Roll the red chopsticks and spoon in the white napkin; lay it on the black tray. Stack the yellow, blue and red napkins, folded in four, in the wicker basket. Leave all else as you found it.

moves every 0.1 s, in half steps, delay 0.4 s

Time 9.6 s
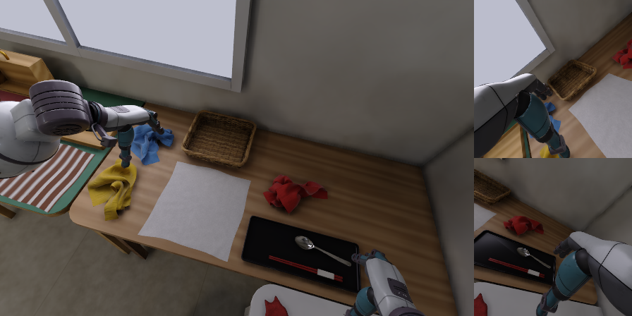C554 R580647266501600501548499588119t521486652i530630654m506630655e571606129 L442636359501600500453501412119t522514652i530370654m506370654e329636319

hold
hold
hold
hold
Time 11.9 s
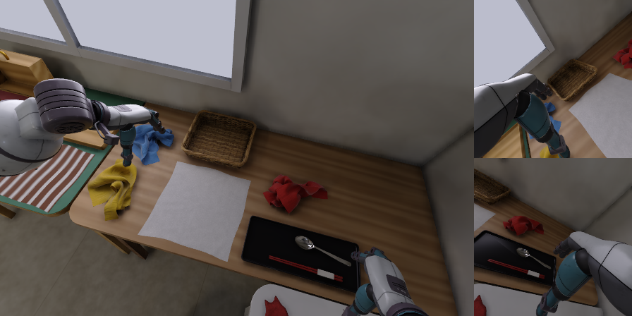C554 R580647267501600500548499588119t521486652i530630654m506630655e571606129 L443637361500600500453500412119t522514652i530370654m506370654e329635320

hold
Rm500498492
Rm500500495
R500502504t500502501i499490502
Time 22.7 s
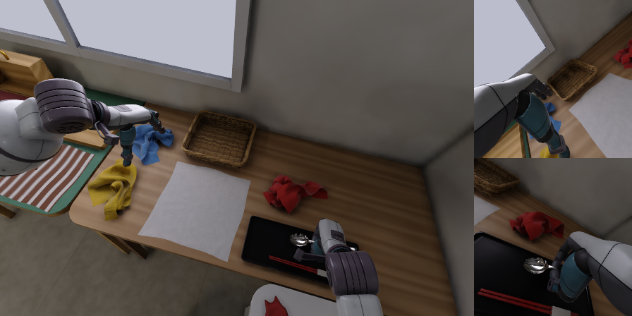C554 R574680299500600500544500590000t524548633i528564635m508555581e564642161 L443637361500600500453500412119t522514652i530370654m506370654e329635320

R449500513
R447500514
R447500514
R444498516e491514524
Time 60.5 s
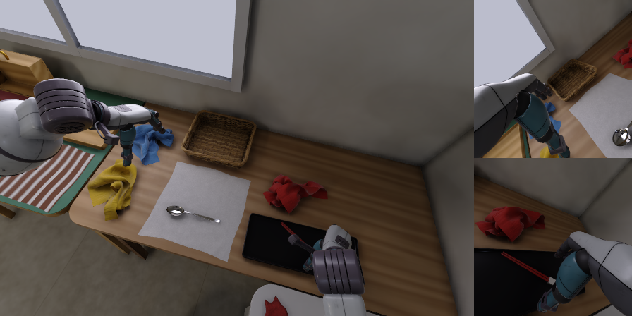C554 R577677294500600500574501567070t521496653i521620656m508554593e560649163 L443637361500600500453500412119t522514652i530370654m506370654e329635320

R500504500t502511486i501489491
R500504500t502510483i502490486
R500506500i503492484
R500504500t501506492i502492489
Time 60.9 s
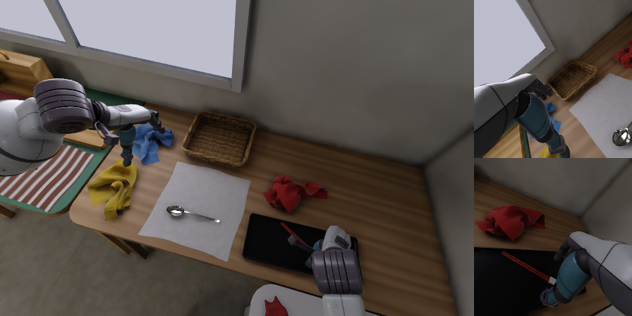C554 R577678294500600500574501567052t521509653i521609655m508554593e559649163 L443637361500600500453500412119t522514652i530370654m506370654e329635320

R500504500t500507497i501491495
R500504500t500508498i501490499
R499506498t500508500i501495500e502496496
Ri500496500
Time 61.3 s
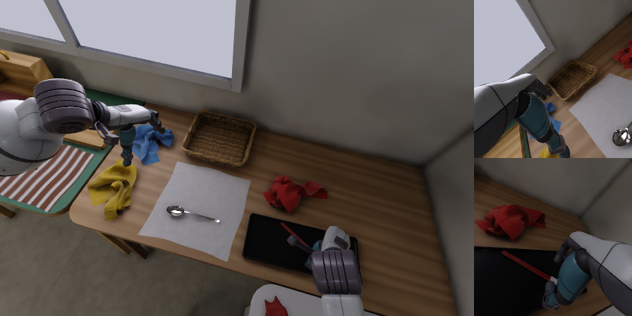C554 R577679294500600500574501567031t524523636i524594640m508554593e559649163 L443637361500600500453500412119t522514652i530370654m506370654e329635320

R500504500t500498500i500499500
Rt500498499i500497499m500500498
R500504500t500498500i500499500m500501500
R500504500t500503500
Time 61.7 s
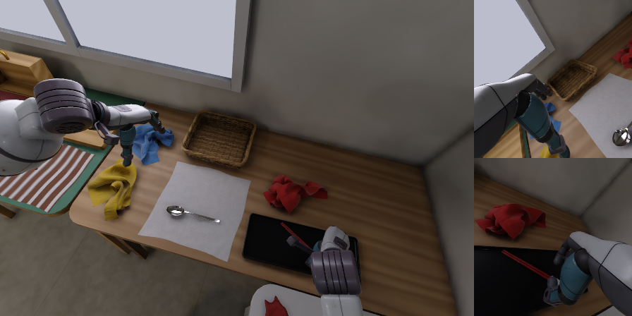C554 R577680294500600500574501567017t524531633i526584635m508554593e559649163 L443637361500600500453500412119t522514652i530370654m506370654e329635320

R500506500t500501500i500499500m500500501
Ri500500501
R500504500t500501500i500499500
R500504500t500502499i500498499
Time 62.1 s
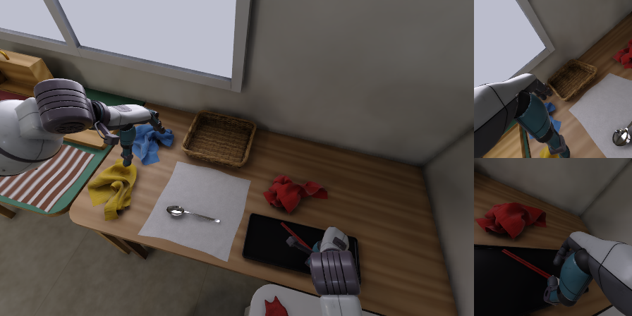C554 R577681294500600500574501567016t524531633i526582635m508554592e559649163 L443637361500600500453500412119t522514652i530370654m506370654e329635320

R500506500t500502500i500500499
R500506500502500499500i500501500
hold
R500504500
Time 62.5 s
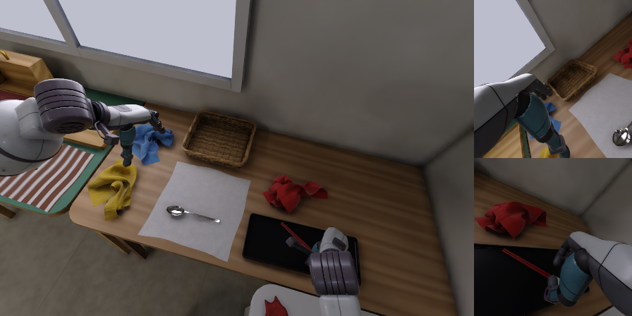C554 R577682294500600500574501567015t524533633i526582636m508554592e559649163 L443637361500600500453500412119t522514652i530370654m506370654e329635320

R500504500
hold
R500502500
hold
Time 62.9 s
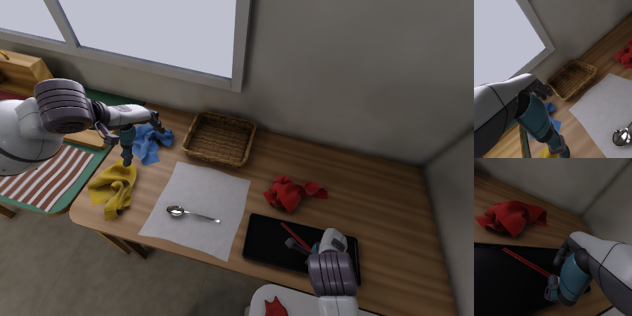C554 R577683294500600500574500567013t524534633i526582635m508554592e559650162 L443637361500600500453500412119t522514652i530370654m506370654e329635320

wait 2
R500512500
R500524500
R501530502498500501500
R501526502
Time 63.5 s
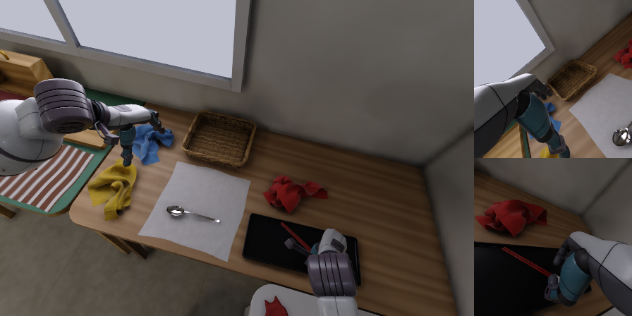C554 R577684294500600500574500567013t524535633i526582635m508554592e559650162 L443637361500600500453500412119t522514652i530370654m506370654e329635320

R500516500
hold
hold
hold
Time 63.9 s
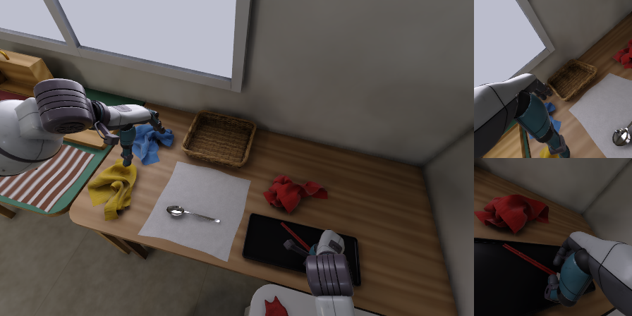C554 R577688294500600500574501567013t524535633i526582635m508554592e558651162 L443637361500600500453500412119t522514652i530370654m506370654e329635320

hold
R500504500
R500506500
R500508500
R500508500
R498508501
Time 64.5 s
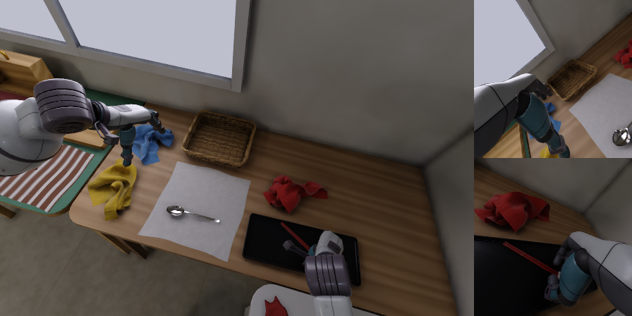C554 R577690294500600500574501567013t524535633i526582635m508554592e557652162 L443637361500600500453500412119t522514652i530370654m506370654e329635320

R498506501
R500506500502500499500
R500506500
R500508500
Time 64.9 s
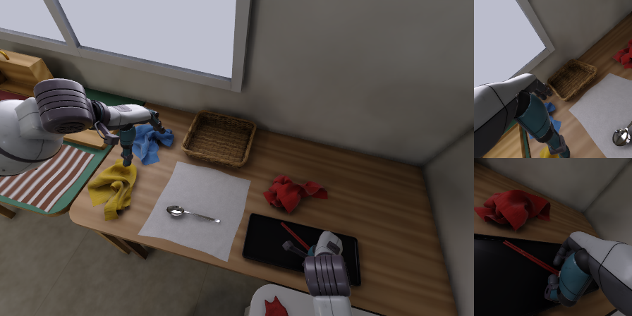C554 R577691294500600500574501567013t524535633i526582635m508554592e557653162 L443637361500600500453500412119t522514652i530370654m506370654e329635320

R500510500
R500500500
hold
hold
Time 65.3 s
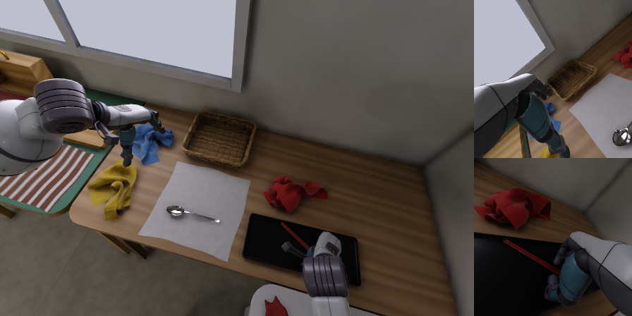C554 R577692294500600500574500567013t524535633i526582635m508554592e556653161 L443637361500600500453500412119t522514652i530370654m506370654e329635320

hold
hold
Ri499501501
hold
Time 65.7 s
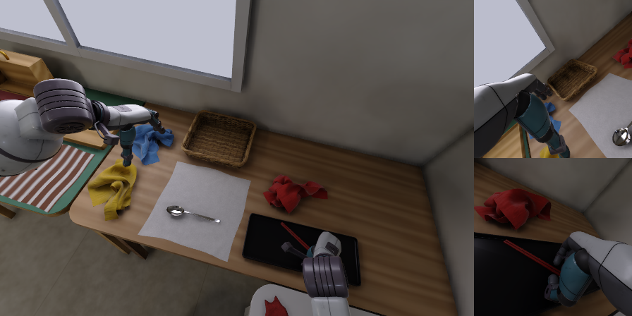C554 R577692294500600501574500567013t524535633i526582635m508554592e556653161 L443637361500600500453500412119t522514652i530370654m506370654e329635320

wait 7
Rt500502500i500498500
Rt500505500i500495500
hold
R500502500i500495500
Ri500495500
Rt500501500
Rt500502500i500496500
Rt500503500i500496500
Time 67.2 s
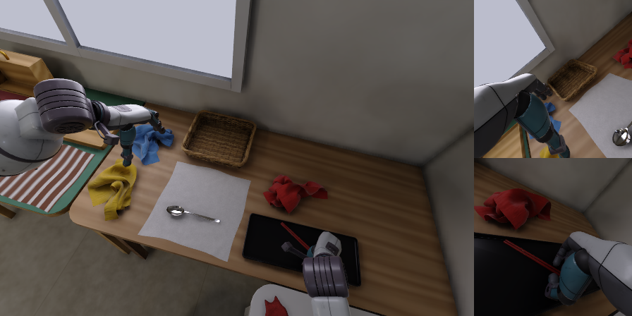C554 R577692294500600500574500567007t524538633i526578635m508554592e556653161 L443637361500600500453500412119t522514652i530370654m506370654e329635320

Rt500504500i500496501
Rt500504500i500496501
Rt500501500i500499501
Rt500501499i500499499
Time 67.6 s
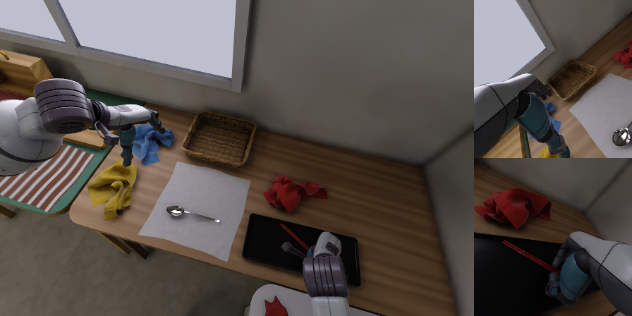C554 R577692294500600500574500567003t524540633i527573635m508554592e556653161 L443637361500600500453500412119t522514652i530370654m506370654e329635320

Rt501503498i501498498m500500496
hold
Rt500504499i500496499m500500496
R500502500i500496499m500500496
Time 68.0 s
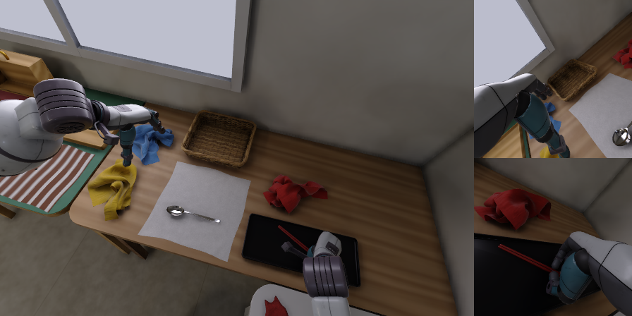C554 R577692294500600500574500567000t524543634i527570636m508554592e556653161 L443637361500600500453500412119t522514652i530370654m506370654e329635320

Rm501500496
Rt500504498m501500496
Rm500500496
hold
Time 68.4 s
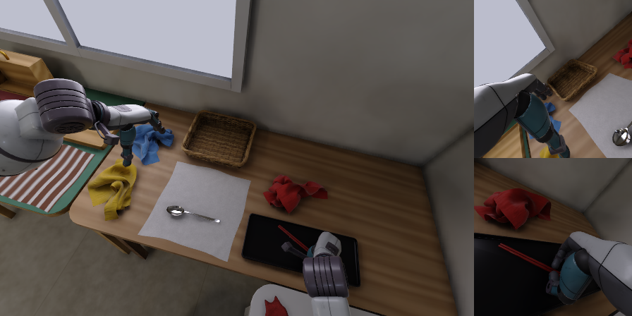C554 R577692294500600500574500567000t525543633i527570635m508554589e556653161 L443637361500600500453500412119t522514652i530370654m506370654e329635320

Rm500501497
hold
hold
hold
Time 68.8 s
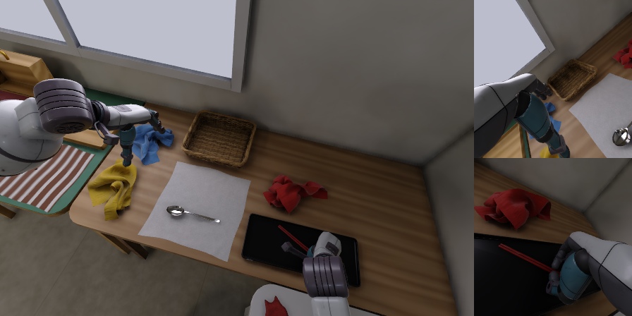C554 R577692294500600500574500567000t524543634i527570635m509554584e556653161 L443637361500600500453500412119t522514652i530370654m506370654e329635320

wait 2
R500494500
R500486500
R502482499
R500480500
R500480500
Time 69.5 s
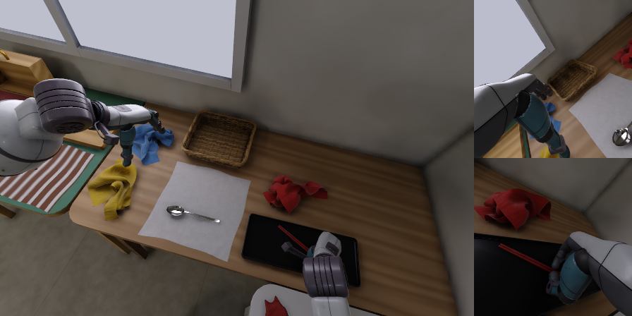C554 R577692294500600500574500567000t524543633i527570635m509555581e556653161 L443637361500600500453500412119t522514652i530370654m506370654e329635320

R500480500
R500482500
R500482500
R500488500
